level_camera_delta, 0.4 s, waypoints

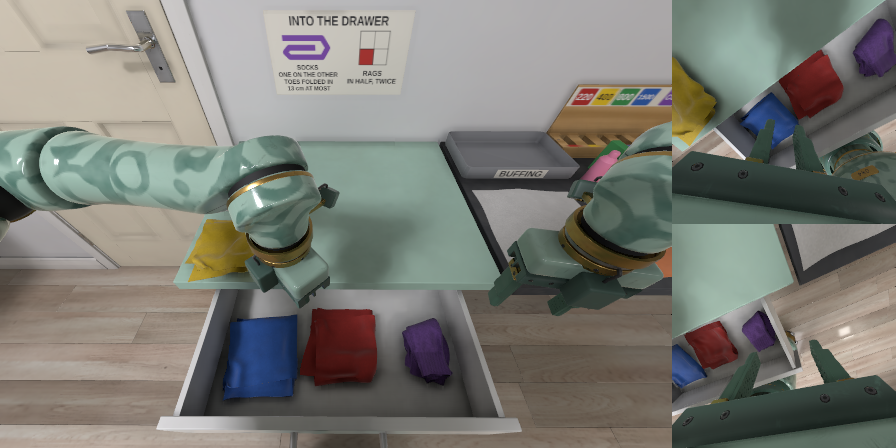R 263 334 152, 0 100 0, 98 0 -17, 69. L -62 356 178, -2 100 3, 66 3 -75, 27. Base. Head 0 49. Camera 1193, 0 75 66, 100 0 0

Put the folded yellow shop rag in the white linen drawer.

R500500500500500500500 L444501569503448502500 B500500500
